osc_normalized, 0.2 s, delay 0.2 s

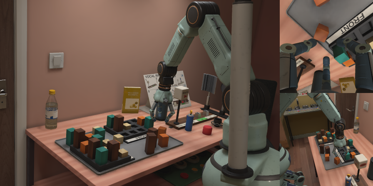R 414 -212 102, 1 0 -100, 99 15 1, 51, tips 0 -33 146, 29 17 146, -29 17 146. Base. Camera -327 1061 646, 55 -79 -28, -80 -59 11

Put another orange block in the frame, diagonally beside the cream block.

[-0.022, 0.002, -0.038, 0.012, 0.005, 0.022, 0.29, 0.000, 0.000, 0.000, 0.000, 0.000, 0.000, 0.000, 0.000, 0.000, 0.000, 0.000, 0.000]
